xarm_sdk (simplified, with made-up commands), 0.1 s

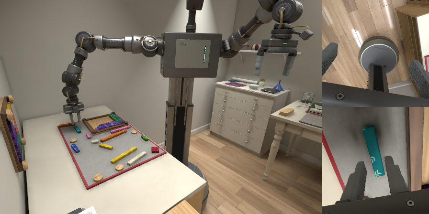R 136 -741 73, 0 0 -100, -56 83 0, 30. L 589 183 469, 0 0 -100, 0 -100 0, 110. Base. Camera 1197 -325 562, -93 12 -35, 12 99 3
right.set_servo_cartesian([135.9, -741.1, 73.0, 179.9, 0.0, -145.6])
right.set_gripper_position(228)
left.set_servo_cartesian([588.5, 182.8, 469.0, -180.0, 0.0, 0.0])
left.set_gripper_position(850)
base.move(0.0, 0.0, 0.0)

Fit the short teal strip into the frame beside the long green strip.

right.set_servo_cartesian([136.2, -741.0, 73.5, 180.0, -0.2, -145.6])
left.set_servo_cartesian([588.6, 182.8, 468.9, -180.0, 0.0, 0.0])
